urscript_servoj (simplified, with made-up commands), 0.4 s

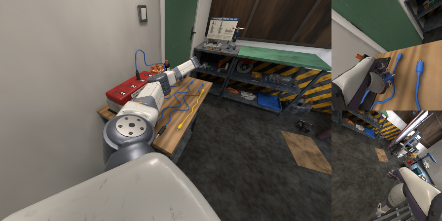R joints 77 35 -61 109 51 -98 61, 574 -116 138, 0 0 -100, 100 0 0, 96, tips 15 -12 123, 21 106 124, 4 106 125, -13 107 122, -28 104 102. L joints 71 57 -58 40 25 -73 60, 572 776 47, -10 23 -97, -22 -95 -20, 11, tips 17 -33 124, 20 -60 125, 4 -58 125, -12 -52 121, -28 -54 109. Torso joints 565. Base. Head 64 43. Camera 86 75 481, 32 65 -69, 90 -44 0
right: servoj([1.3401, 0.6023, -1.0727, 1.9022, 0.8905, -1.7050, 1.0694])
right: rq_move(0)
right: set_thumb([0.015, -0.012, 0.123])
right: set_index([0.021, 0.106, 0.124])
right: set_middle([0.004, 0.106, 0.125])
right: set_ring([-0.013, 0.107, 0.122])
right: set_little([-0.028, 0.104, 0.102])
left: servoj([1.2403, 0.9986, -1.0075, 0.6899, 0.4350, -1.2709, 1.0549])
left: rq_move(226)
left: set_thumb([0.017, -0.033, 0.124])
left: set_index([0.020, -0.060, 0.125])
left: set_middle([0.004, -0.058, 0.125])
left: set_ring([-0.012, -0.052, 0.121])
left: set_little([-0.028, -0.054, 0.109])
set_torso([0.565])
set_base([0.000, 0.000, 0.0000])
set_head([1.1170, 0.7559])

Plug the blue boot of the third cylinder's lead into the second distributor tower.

right: servoj([1.3395, 0.6035, -1.0723, 1.9033, 0.8905, -1.7044, 1.0696])
left: servoj([1.4174, 0.9955, -1.0895, 0.7177, 0.3968, -1.4224, 0.8617])
left: rq_move(255)
left: set_thumb([0.019, -0.062, 0.111])
left: set_index([0.020, -0.041, 0.118])
left: set_middle([0.005, -0.048, 0.121])
left: set_ring([-0.012, -0.050, 0.120])
set_base([0.000, 0.000, -0.0002])
